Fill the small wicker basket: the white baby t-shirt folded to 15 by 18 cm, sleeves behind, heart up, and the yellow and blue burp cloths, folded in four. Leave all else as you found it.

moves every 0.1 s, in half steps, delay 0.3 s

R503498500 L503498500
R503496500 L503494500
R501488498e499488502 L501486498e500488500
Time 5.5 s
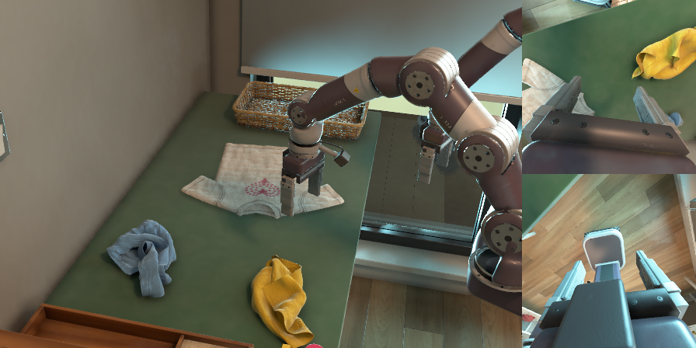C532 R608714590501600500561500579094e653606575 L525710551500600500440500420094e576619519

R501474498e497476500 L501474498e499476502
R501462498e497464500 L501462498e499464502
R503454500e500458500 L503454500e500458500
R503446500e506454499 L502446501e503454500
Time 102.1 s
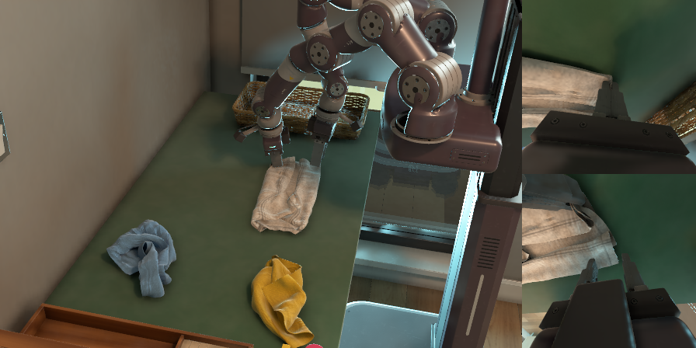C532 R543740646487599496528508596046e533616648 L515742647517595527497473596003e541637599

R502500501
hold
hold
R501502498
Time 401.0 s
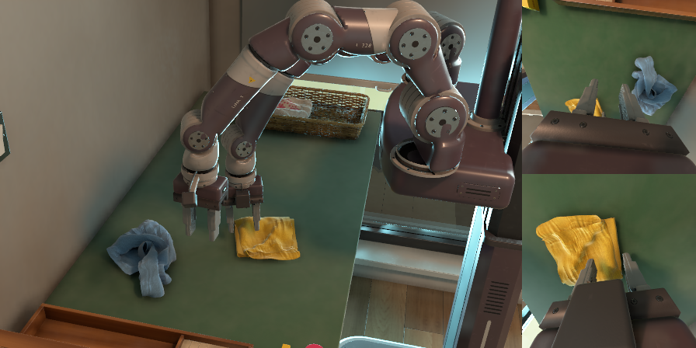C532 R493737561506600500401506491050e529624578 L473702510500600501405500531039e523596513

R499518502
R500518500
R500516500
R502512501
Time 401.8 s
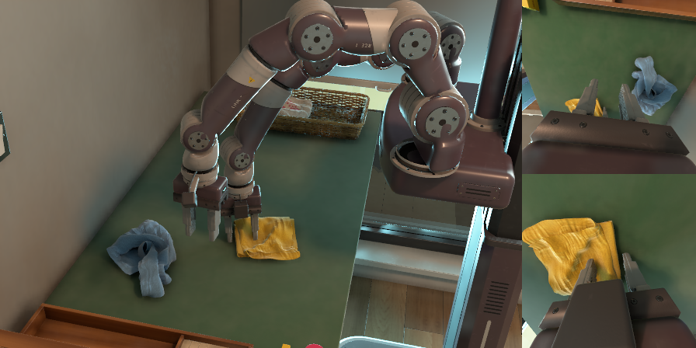C532 R492744560507600500401507491050e529631578 L473702510500600501405500531039e523596513

R502502501
R502504501
hold
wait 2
R502500501
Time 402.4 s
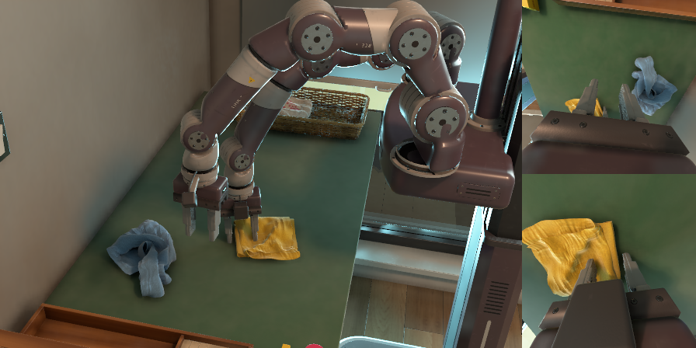C532 R492744560506600500401506491050e529632578 L473702510500600501405500531039e523596513

R502504501
hold
hold
R506500502500500500492
R508500503500500500484
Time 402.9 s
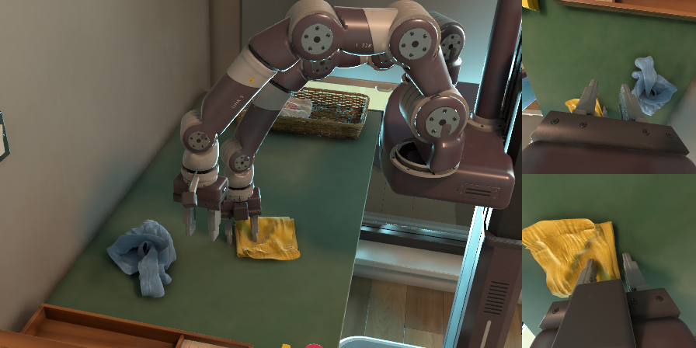C532 R492745560506600500401506491050e529633578 L473702510500600501405500531039e523596513

R509500501
R507502500502500501490
R509500501
R510502503500500500490
R510502503500500500490
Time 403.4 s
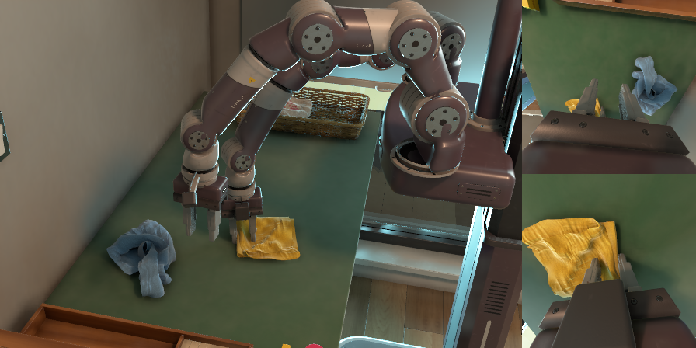C532 R493745560507600500401507491034e529632577 L473702510500600501405500531039e523596513

R510502503500500500492
R513502502
R513502502500500500494
R513502502500500500494
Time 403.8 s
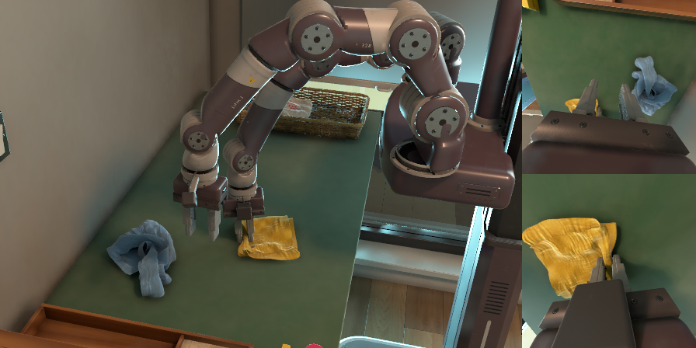C532 R494745561506600501401506491016e529631577 L473702510500600501405500531039e523596513

R515506503
hold
hold
hold
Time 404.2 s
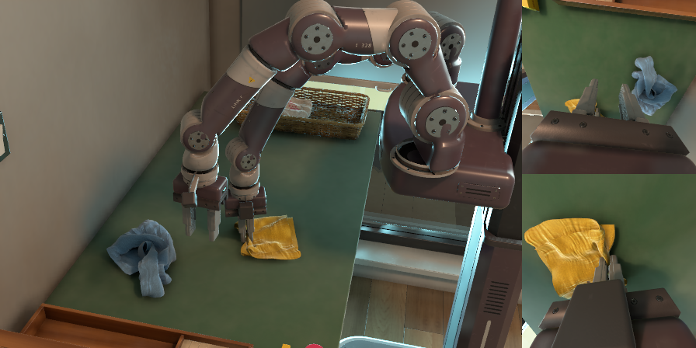C532 R495744561505600501401506491007e529629577 L473702510500600501405500531039e523596513

R508500503
R508492503
R506484502
R503478502
R500474503
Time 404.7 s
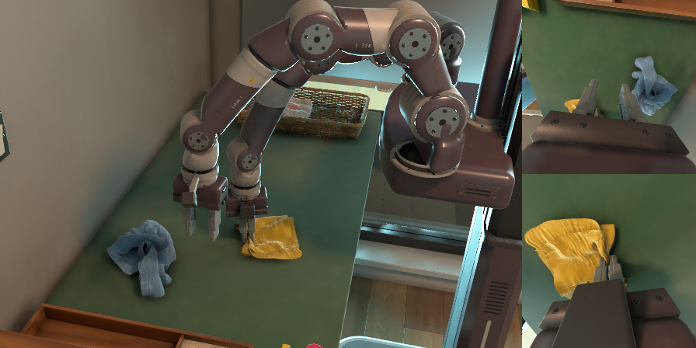C532 R496744561505600501401506491006e529629577 L473702510500600501405500531039e523596513

R499472502
R500478500
R500484500
R502490501
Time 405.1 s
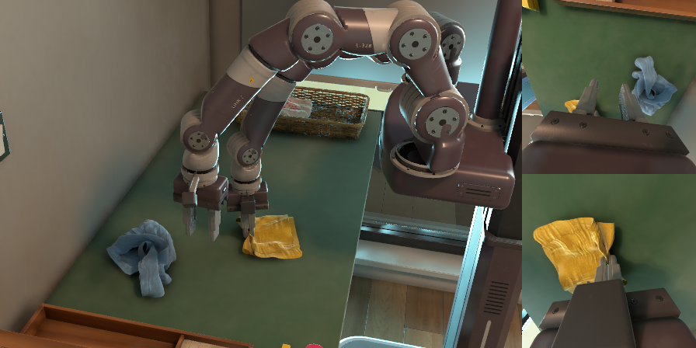C532 R496741561506600501401506491004e529625577 L473702510500600501405500531039e523596513

R502496501
hold
hold
R502484501
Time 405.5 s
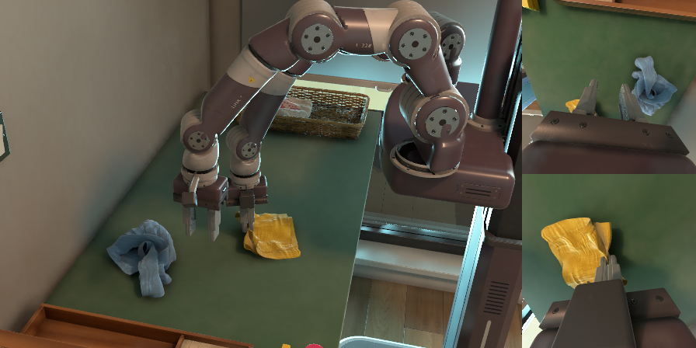C532 R496737561506600501401506491004e530622577 L473702510500600501405500531039e523596513

R502470501499502502500
R500458503499504504500
R502452504500504507500
R501446506500504507500
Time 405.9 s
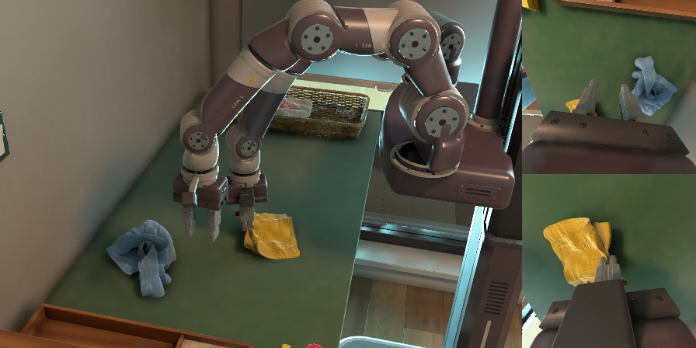C532 R495735561506600501401506491004e530622577 L472702510500600501405500531039e523596513

R501446508499504504500
R501448516500508503500
R502450521499514502500
R504454528500514500500
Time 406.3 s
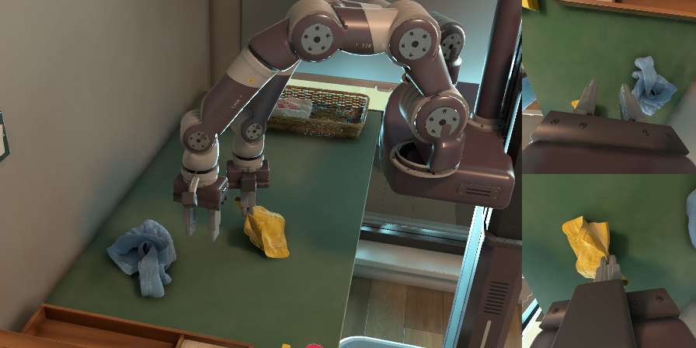C532 R495724561501600500400501494004e532612578 L473702510500600501405500531039e523596513

R507460535500514500500
R508464540500514500500
R509468541501514498500
R511476545501516498500
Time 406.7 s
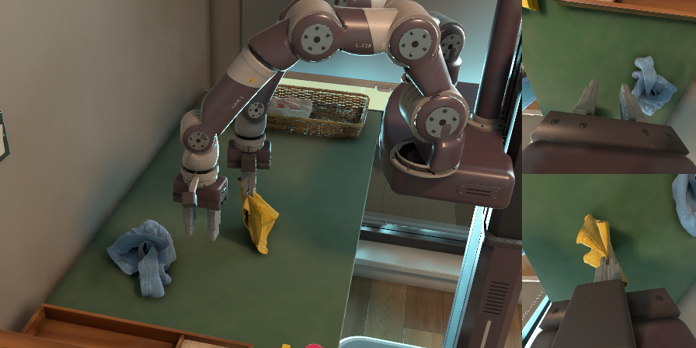C532 R495714566500600500400500503004e534602581 L472702510500600501405500531039e523596513

R514484549500518500500
R514490552500520500500
R514492552500522500500
R515494551501520498500
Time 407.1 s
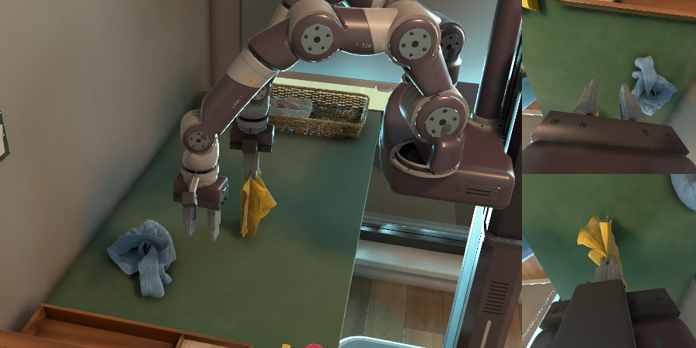C532 R497709575500600500401500515004e536595587 L473702510500600501405500531039e523596513

R517496552501520498500
R517496552500520500500
R518496550500520500500
R518496550502518501500
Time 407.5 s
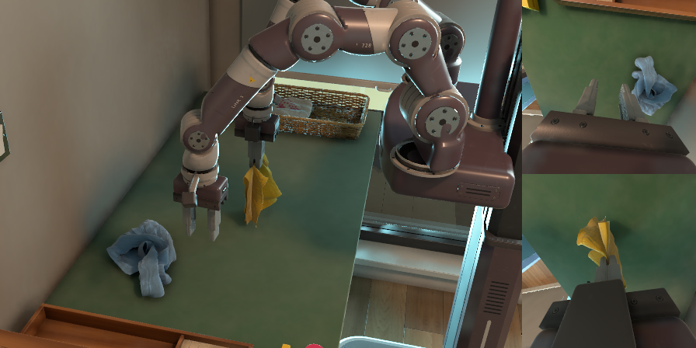C532 R500707586501600500404501529004e536591594 L473702510500600501405500531039e523596513

R521498550503518500500
R520498551500518500500
R521498550500516500500
R518498540500514500500
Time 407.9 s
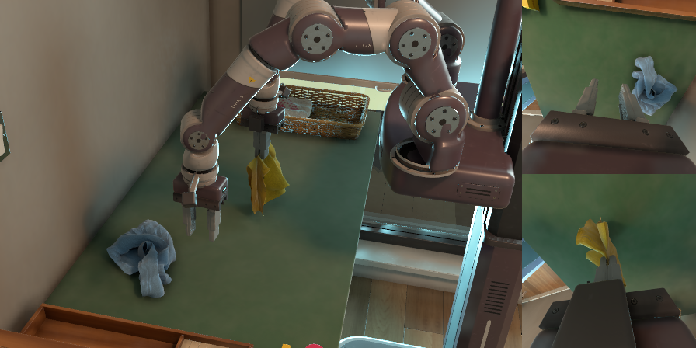C532 R503707597500600500410500543004e537588600 L473702510500600501405500531039e523596513

R513498529500510500500
hold
R504498505
hold
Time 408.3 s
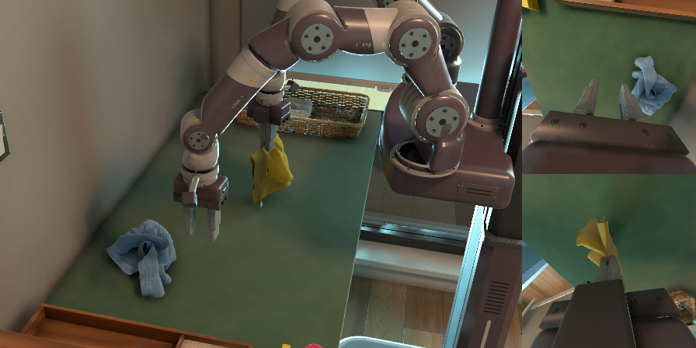C532 R507707606500600499415500553004e538587607 L473702510500600501405500531039e523596513

hold
hold
hold
hold
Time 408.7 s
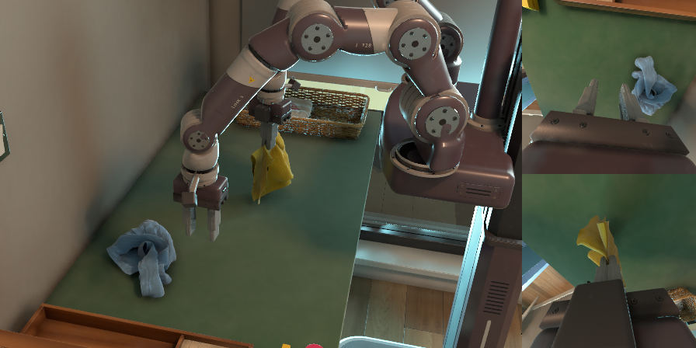C532 R507707607500600500416500554004e538586608 L473702510500600501405500531039e523596513

hold
hold
R509500514500508500500
R518500530500516500500
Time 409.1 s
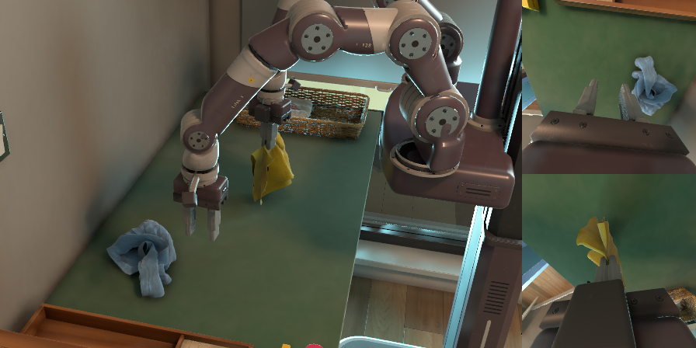C532 R507707607500600500416500554004e538586608 L473702510500600501405500531039e523596513

R524498545500520500500
R530498554498524499500
R533498556498528499500
R533498556500528497500
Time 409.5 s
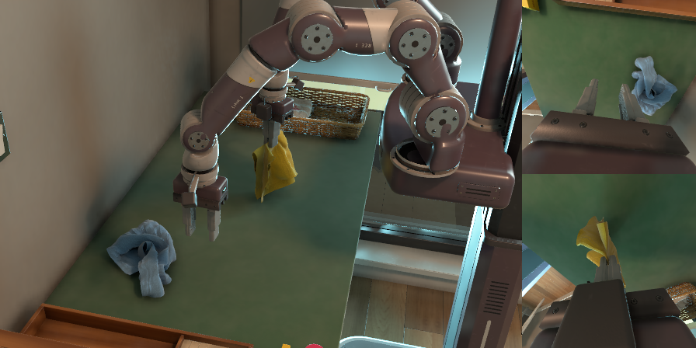C532 R509707611500600500420500560004e538586610 L473702510500600501405500531039e523596513

R532498555501528498500
R534498555500528500500
R534498555500526500500
R533498556498528499500
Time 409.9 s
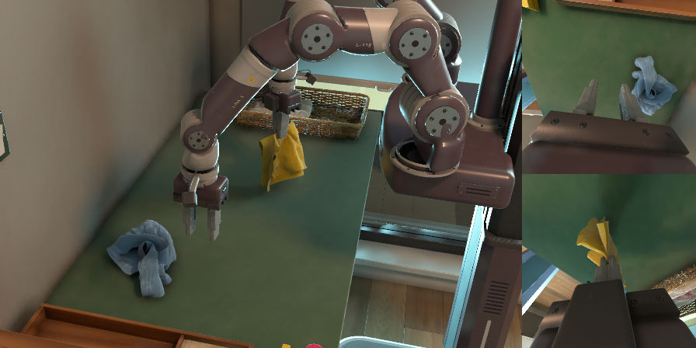C532 R516707623501600498434502575004e540584619 L473702510500600501405500531039e523596513

R534500555500528497500
R534500555501528498500
R534498555500526500500
R536498553498526499500
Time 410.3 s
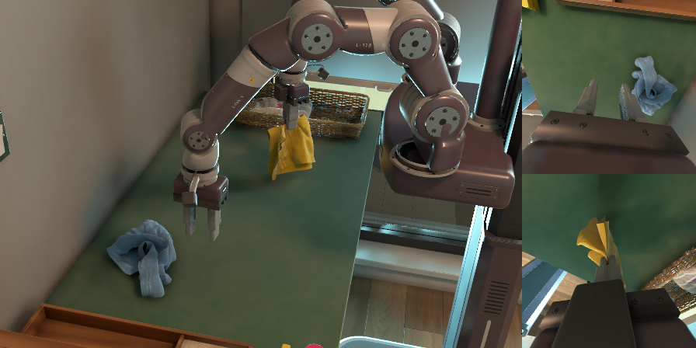C532 R523707635501600497451503587004e544583628 L473702510500600501405500531039e523596513

R536500553498528499500
R536500553500528500500
R536498553500526500500
R537500551500526500500
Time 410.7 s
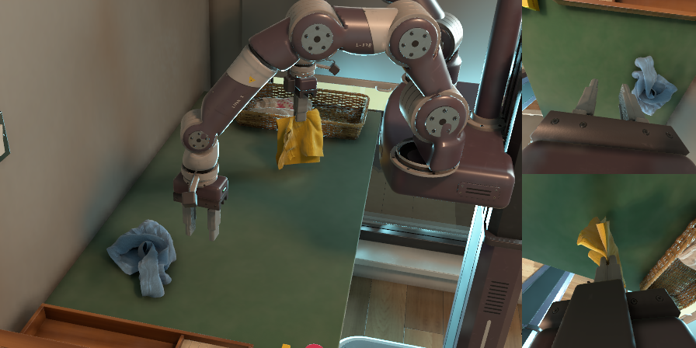C532 R530707647501600496469504595004e548583637 L473702510500600501405500531039e523596513

R537500551498526499500
R537500551498526499500
R537502551500526500500
R538502550501528498500
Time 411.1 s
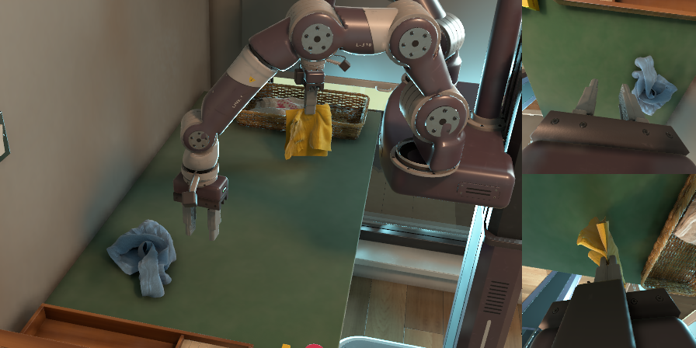C532 R537707658500600495489505599004e553583646 L473702510500600501405500531039e523596513

R538502550500528497500
R536502549498526499500
R531500540500520500500
R523498526500514500500
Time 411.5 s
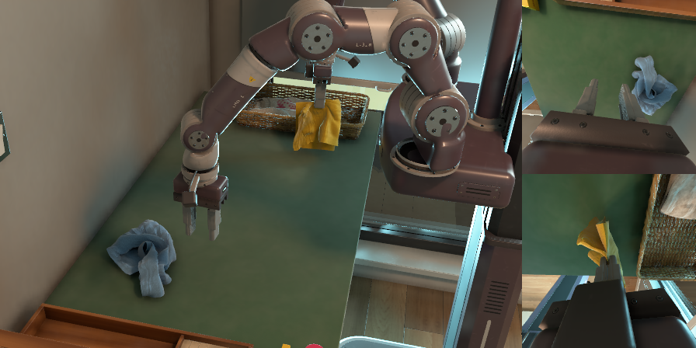C532 R545708669499600494509506599004e560584655 L473702510500600500405500531039e523596513

R512498514500508500500
hold
hold
hold
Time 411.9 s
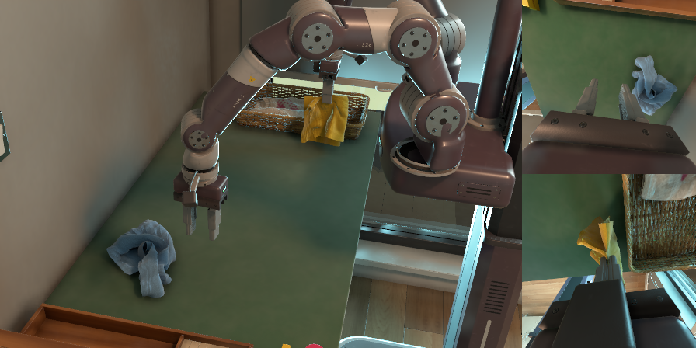C532 R550708677499600493523508597004e565585661 L473702510500600500405500531039e522596513

hold
hold
R502498497
R501498496
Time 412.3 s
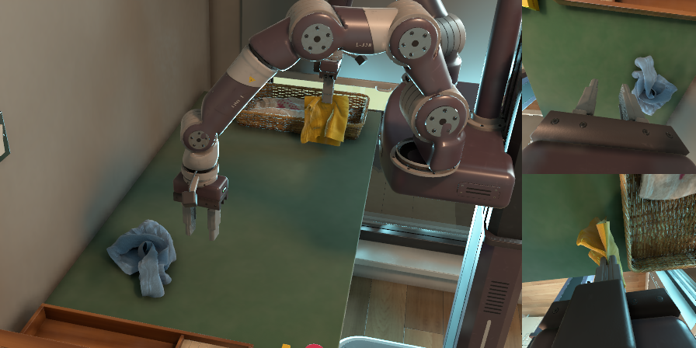C532 R550708677499600493523507597004e566585661 L473702510500600500405500531039e522596513

hold
hold
hold
hold
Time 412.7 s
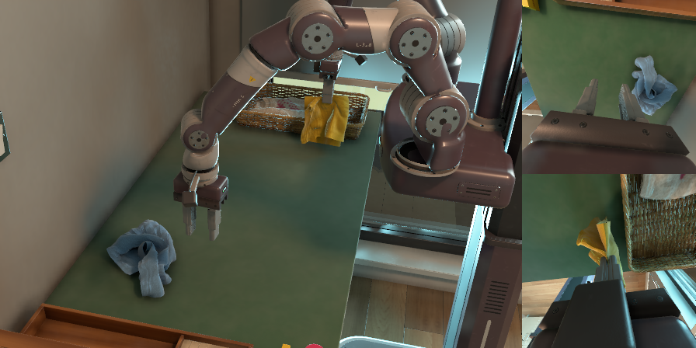C532 R550708677499600493523507597004e565585661 L473702510500600500405500531039e522596513

hold
hold
hold
hold
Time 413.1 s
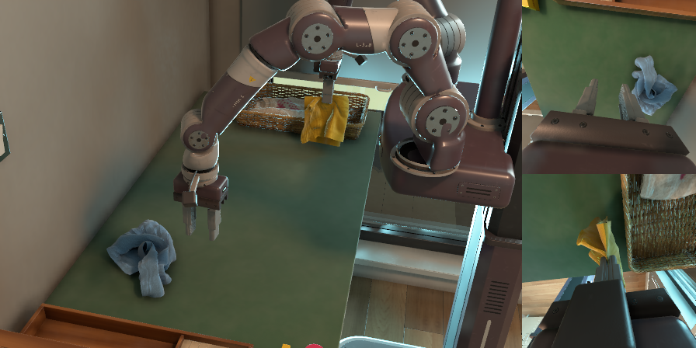C532 R550708677499600493523507597004e565585661 L473702510500600500405500531039e522596513

R505500506
R510502517
R511504525
R512504531
R513506534
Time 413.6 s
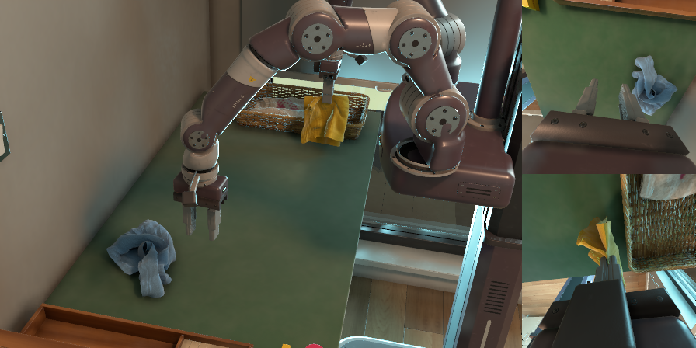C532 R550708677499600493523507597004e566585661 L473702510500600500405500531039e522596513

R514506532500500500500
R514506532
R513506534500500500500
R511508533
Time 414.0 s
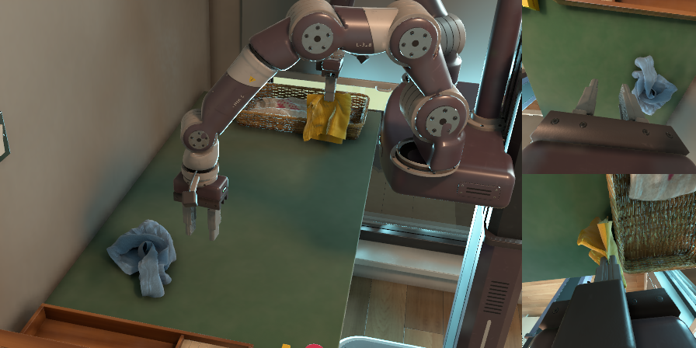C532 R552709683499600493523508597004e568588665 L473702510500600500405500531039e522596513

R511510533499500502500
R511510533
R509510531500500500500
R509510531
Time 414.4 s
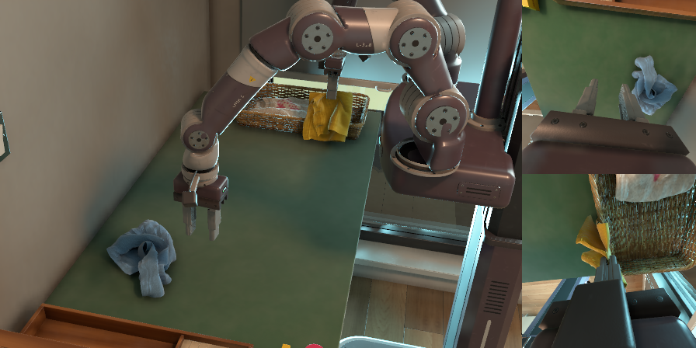C532 R555711691499600492523508597004e570591669 L473702510500600500405500531039e522596513

R509512531500500500500
R509512531
R510514530
R508514530500500500500
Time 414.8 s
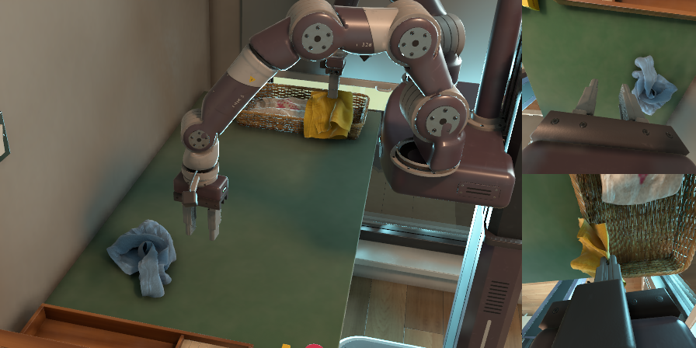C532 R557714698498600491523509597004e572595673 L473702510500600500405500531039e522596513

R509516529
R509516529499500502500
R508518526497500500500
R508520526497500500500
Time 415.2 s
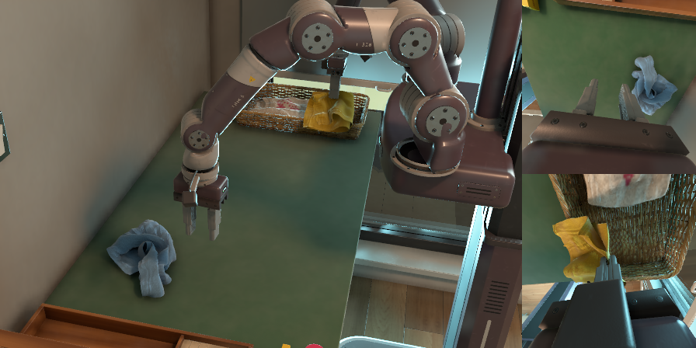C532 R558718705498599490523510597004e574601677 L473702510500600500405500531039e522596513

R508520526
R507522525499500502500
R506524522497500500500
R508524520497500500500
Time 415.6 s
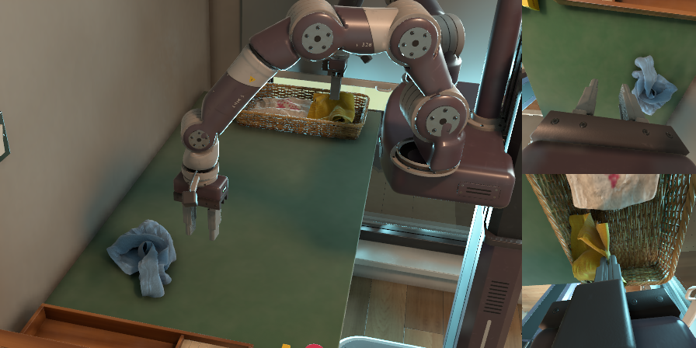C532 R560722711498599488523512597004e575608681 L473702510500600500405500531039e522596513

R508524520499500502500
R508526520499500502500
R506526519
R505528516499502502500
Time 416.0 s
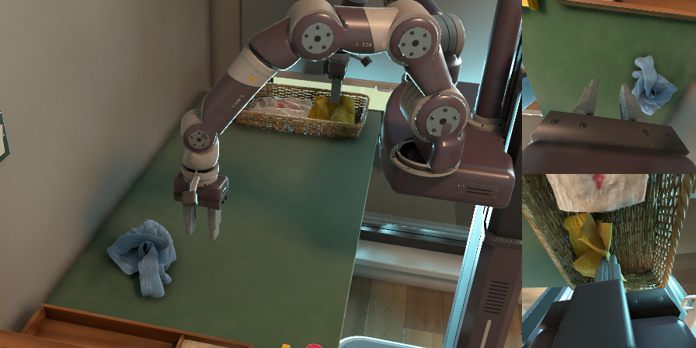C532 R561728717497599485523515596004e577616684 L473702510500600500405500531039e522596513

R505528516
R503522512500500500500
R503516507
R502508501500500500500
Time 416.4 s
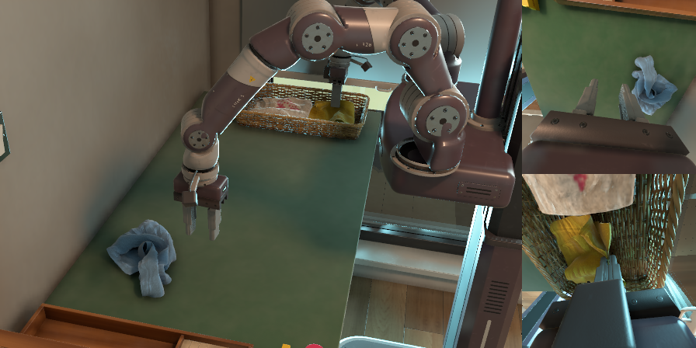C532 R562734721496599484523517596004e578625686 L473702510500600500405500531039e522596513

hold
hold
hold
hold
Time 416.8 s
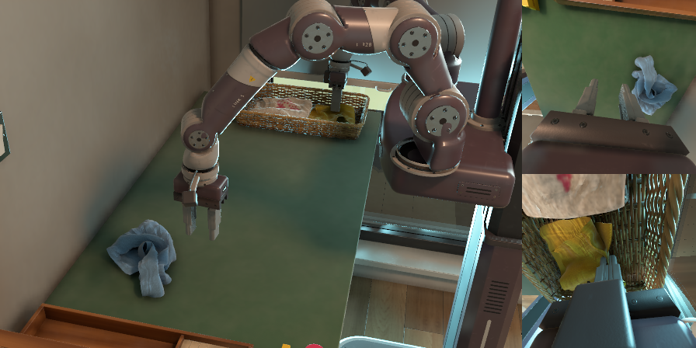C532 R563738723496598483523517596004e579631687 L473702510500600500405500531039e522596513

R504502505504500501500
R505506511508500499500
R504504508
hold
hold
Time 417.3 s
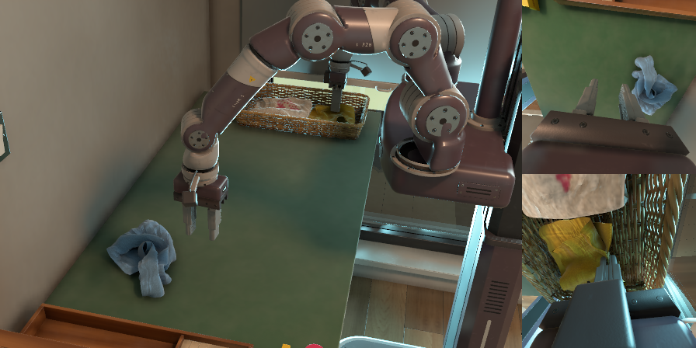C532 R563738724496599484523516596004e579631687 L473702510500600500405500531039e522596513

hold
R501498498500500500530
hold
hold
hold
